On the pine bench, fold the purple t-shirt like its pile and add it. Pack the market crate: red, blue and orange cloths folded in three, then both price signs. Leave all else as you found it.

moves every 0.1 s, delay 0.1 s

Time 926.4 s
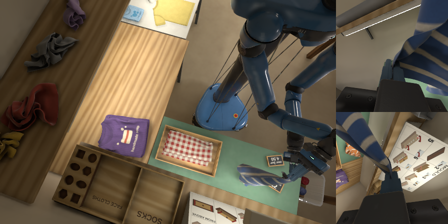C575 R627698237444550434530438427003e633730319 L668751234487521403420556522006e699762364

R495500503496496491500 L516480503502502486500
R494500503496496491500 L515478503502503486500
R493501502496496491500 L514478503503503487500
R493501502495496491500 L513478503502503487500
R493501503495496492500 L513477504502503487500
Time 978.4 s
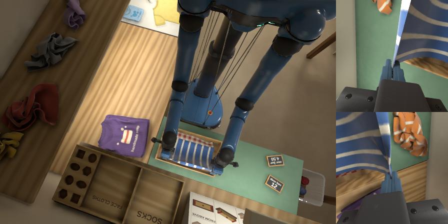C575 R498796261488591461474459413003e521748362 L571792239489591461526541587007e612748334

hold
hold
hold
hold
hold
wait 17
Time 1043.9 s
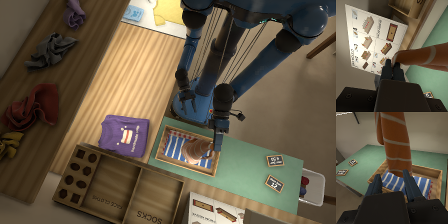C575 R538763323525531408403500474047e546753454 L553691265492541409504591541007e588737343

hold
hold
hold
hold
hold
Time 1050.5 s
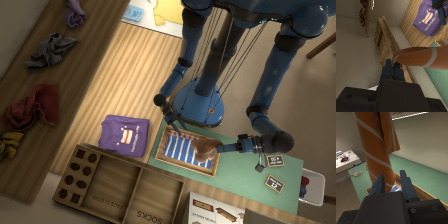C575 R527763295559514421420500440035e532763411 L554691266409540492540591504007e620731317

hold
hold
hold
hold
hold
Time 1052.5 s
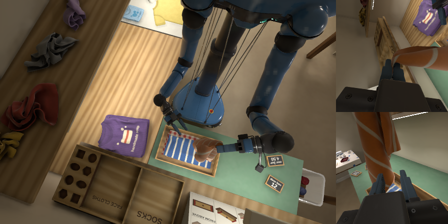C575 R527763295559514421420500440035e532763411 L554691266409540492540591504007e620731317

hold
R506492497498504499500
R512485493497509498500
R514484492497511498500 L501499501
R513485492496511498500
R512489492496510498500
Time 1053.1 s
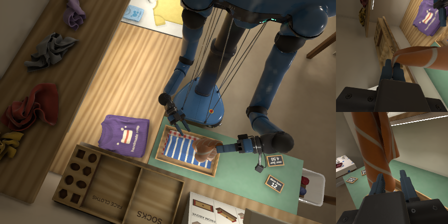C575 R531758292549509413413500451035e535763416 L554691266409540492540591504007e620731317

R511494491497508498500
R510498488
R509500485499502499500
R508500481
R506501480500500500500
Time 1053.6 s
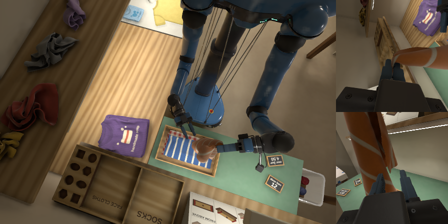C575 R537756285540505409408500460035e534763415 L554691266409540492540591504007e620731317

R504500487
hold
hold
hold
hold
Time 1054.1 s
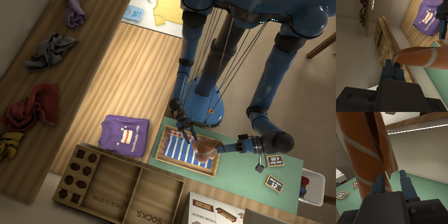C575 R538756281540505409409500459035e533763411 L554691266409540492540591504007e620731317

hold
R499501501
hold
hold
hold
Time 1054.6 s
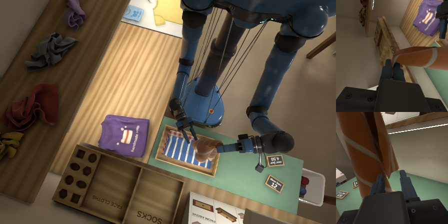C575 R538756281541505409409500459035e533763412 L554691266409540492540591504007e620731317

hold
hold
hold
hold
hold
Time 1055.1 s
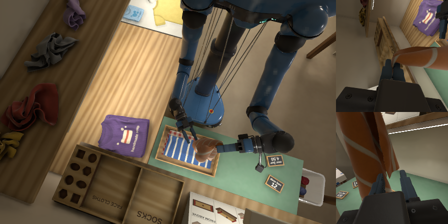C575 R538756281541505409409500459035e533763412 L554691266409540492540591504007e620731317

hold
hold
hold
hold
hold
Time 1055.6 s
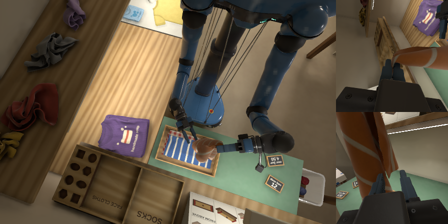C575 R538756281541505409409500459035e533763412 L554691266409540492540591504007e620731317

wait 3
R504499495
R507499489
R507500487
R506499488
R505500489
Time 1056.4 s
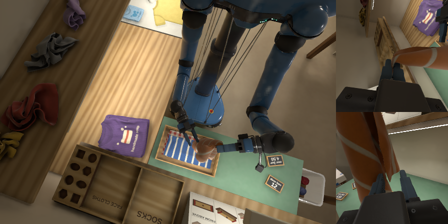C575 R541756276540505409409500459035e533763407 L554691266409540492540591504007e620731317

R503500490
R502500491
R501500491
R500500490
R500500490
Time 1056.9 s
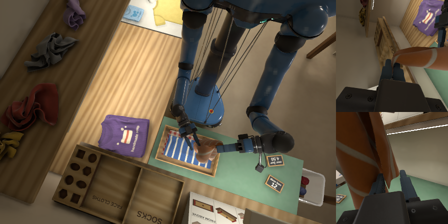C575 R542756271540505409409500459035e532762402 L554691266409540492540591504007e620731317

R501500491
R501500492
hold
hold
hold
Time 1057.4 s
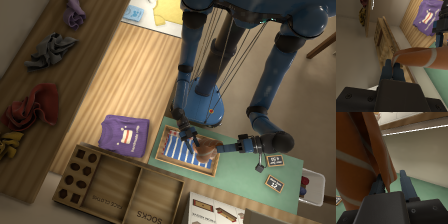C575 R542756267541505409409500459035e532761399 L554691266409540492540591504007e620731317

hold
R500500500
hold
hold
hold
hold
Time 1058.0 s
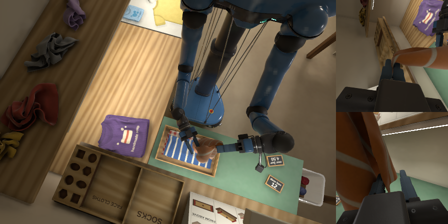C575 R542756267541505409409500459035e532761399 L554691266409540492540591504007e620731317

hold
hold
hold
hold
hold
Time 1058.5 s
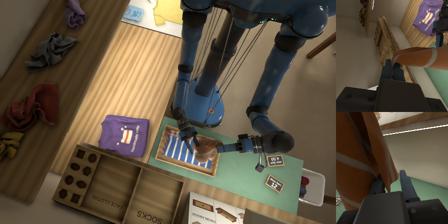C575 R542756267541505409409500459035e532761399 L554691266409540492540591504007e620731317

hold
hold
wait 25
R500499500500500500496
R501499500
R502500501
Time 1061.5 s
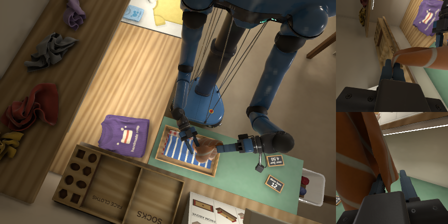C575 R542756267541505409409500459035e532761399 L554691266409540492540591504007e620731317

R503500501
R503500501
R503500501500500500496
R503500501
R503499501500500500496
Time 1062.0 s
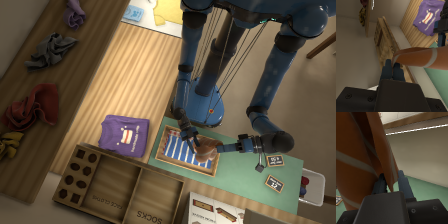C575 R544756267540505409409500460027e532762400 L554691266409540492540591504007e620731317

R503499501
R503500501500500500496
R503500501
R502500501500500500496
hold
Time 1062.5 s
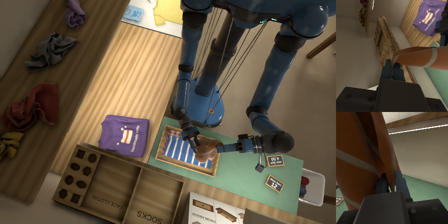C575 R545756267540505409409500460015e532762400 L554691266409540492540591504007e620731317

R500499500500500500496
hold
R500499500500500500497
hold
R500500500500500500497
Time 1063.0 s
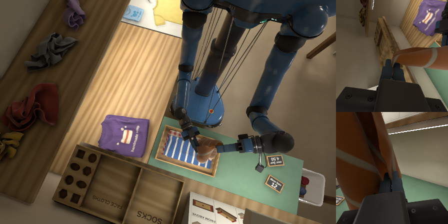C575 R545756267540505409409500460007e532762400 L554691266409540492540591504007e620731317

hold
hold
hold
hold
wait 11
R491496504501500506500 L503500500500496500506
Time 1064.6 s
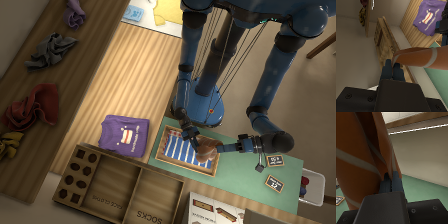C575 R545756267540505409409500460007e532762400 L554691266409540492540591504007e620731317

R483492507501501512500 L505500500500492499500
R480490508502502513500 L506499500500490499500
R481490507502502513500 L507499500500489500500
R482489507502501513500 L507500499500489500500
R482488507502501514500 L507500499500490500500
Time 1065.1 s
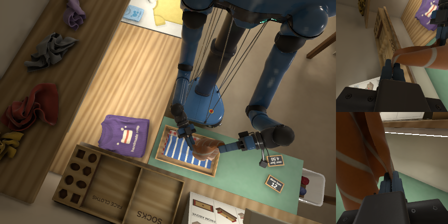C575 R536752271536516408410482461007e531762401 L557691266412541477540591511007e620735320

R483488506502502514500 L506500499500490500500
R484488506502502513500 L506501499500490499500
R484486506502501513500 L507501499500490499500
R484485506502501513500 L507500500500490500500
R485484506502502513500 L506501500500490500500
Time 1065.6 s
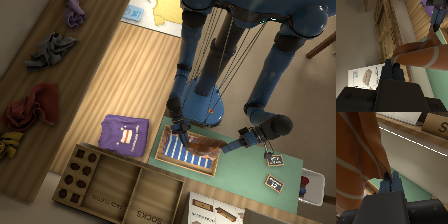C575 R527745274528528408416461462007e530761398 L561691265418542460537591518007e619738324

R487483506502502513500 L506501499500490500500
R487483505502501514500 L507501499500489500500
R487483505502501514500 L507501499500489499500
R487482505502502513500 L506501500501490499500
R488481505501502513500 L506501500501490500500
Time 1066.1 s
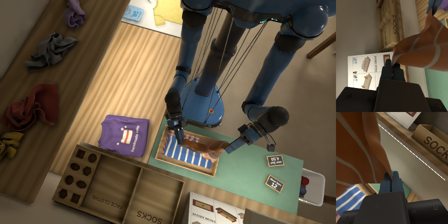C575 R519736277517537409428442463007e528760393 L564692265428542445534591525007e617741327

R489480505501501513500 L506501499500490500500
R490480505502501513500 L506501499500490500500
R490479504502502514500 L507501499500489500500
R491479504502502514500 L507502499500489500500
R492479504502501513500 L507502499500490499500
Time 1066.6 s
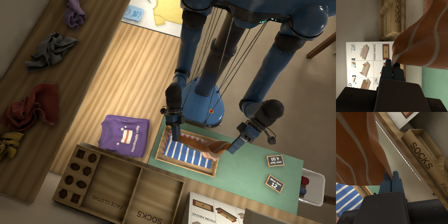C575 R513725280504543410443426463007e526757385 L568693264440542432528591532007e614743331

R493477504502501513500 L506501500500490499500
R493477504502502513500 L506502500500489500500
R495476503502502513500 L506502499500489500500
R496476503502501514500 L507502499500490500500
R498475502502501514500 L507502500501490500500
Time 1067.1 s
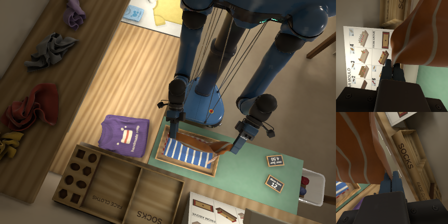C575 R510712282491545411462416461007e525753374 L571694263455543422522590537007e611744334

R498475502502502513500 L507502499501490500500
R498474502502502513500 L506502499500490499500
R499473503502501513500 L507503499500489499500
R499474503502501513500 L506503500500490500500
R499484502501501508500 L503501500500494500500
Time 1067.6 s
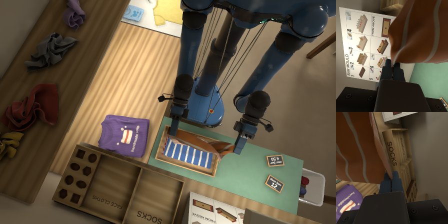C575 R509698283477545413484411458007e527746362 L575696263471544415514590541007e607745338

L501500500
hold
hold
hold
hold
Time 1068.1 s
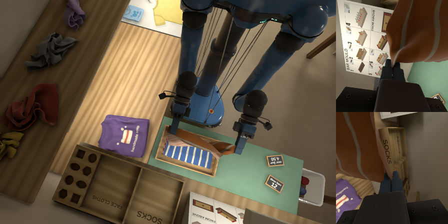C575 R509696283475544414487410458007e527745361 L575696263474544414513590541007e607745338

hold
hold
hold
hold
hold
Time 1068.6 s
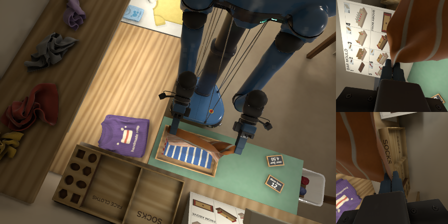C575 R509696283475544414487410458007e527745361 L576696263474544414513590541007e607745338

hold
hold
hold
hold
hold
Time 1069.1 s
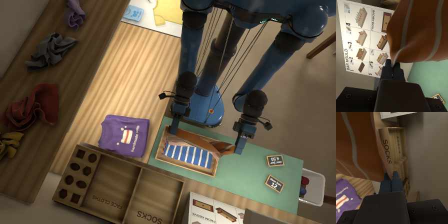C575 R509696283475544414487410458007e527745361 L575696263474544414513590541007e607745338

hold
hold
hold
hold
hold
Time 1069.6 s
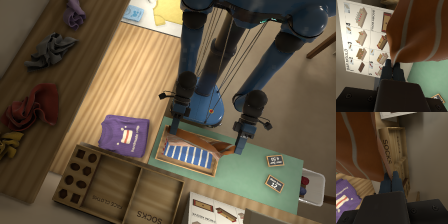C575 R509696283475544414487410458007e527745361 L575696263474544414513590541007e607745338

hold
hold
hold
hold
hold
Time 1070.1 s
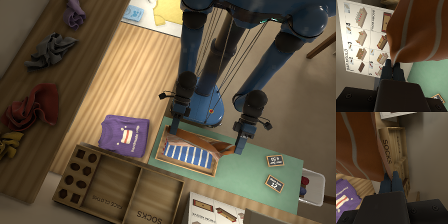C575 R509696283475544414487410458007e527745361 L575696263474544414513590541007e607745338

hold
hold
hold
hold
hold
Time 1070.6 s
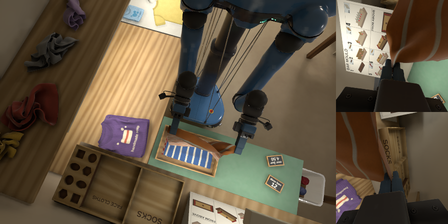C575 R509696283475544414487410458007e527745361 L575696263474544414513590541007e607745338

hold
hold
hold
hold
hold
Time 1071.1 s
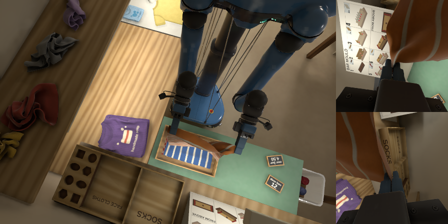C575 R509696283475544414487410458007e527745361 L575696263474544414513590541007e607745338

hold
hold
hold
hold
hold
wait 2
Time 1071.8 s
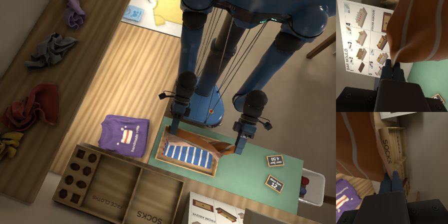C575 R509696283475544414487410458007e527745361 L575696263474544414513590541007e607745338

hold
hold
hold
hold
hold
hold
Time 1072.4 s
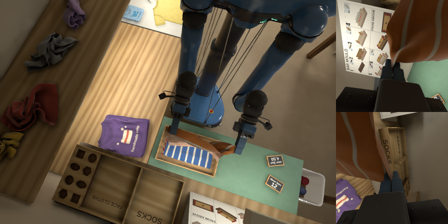C575 R509696283475544414487410458007e527745361 L575696263474544414513590541007e607745338

hold
hold
hold
hold
hold
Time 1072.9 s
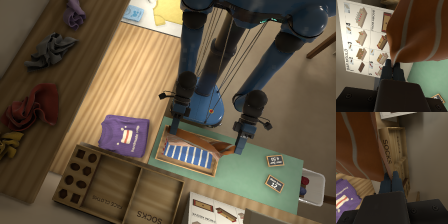C575 R509696283475544414487410458007e527745361 L575696263474544414513590541007e607745338

hold
hold
hold
hold
R497501501 L501499501
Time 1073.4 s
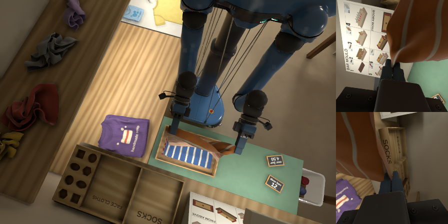C575 R509696283475544414487410458007e527745361 L575696263474544414513590541007e607745338

R495503503 L501499502
R494503504 L501499502
R494503504500500501500 L501499503
R494503504 L502498503
R495503504500501500500 L502498502
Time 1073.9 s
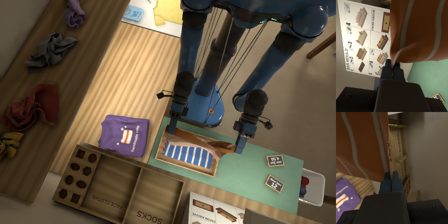C575 R506698285474544414488410458007e525747364 L576696264474544414513590542007e607745338

R497502503
hold
hold
hold
hold
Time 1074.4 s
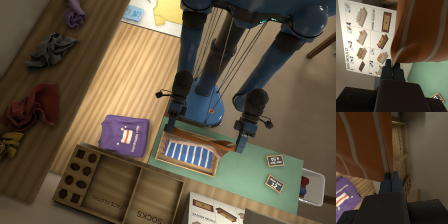C575 R505698286474544414487410458007e525747364 L576695264474544414513590542007e607744338

hold
hold
hold
B497500500
B487499501
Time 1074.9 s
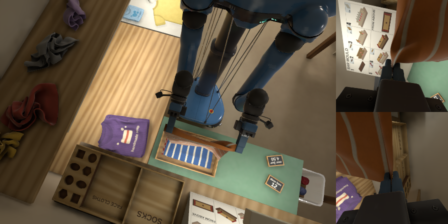C575 R505698286474544414487410458007e525747365 L576695264474544414513590542007e607744338

B475497501
L502497506500500501500 B469497501
L502495510 B475498501
B488499500
hold
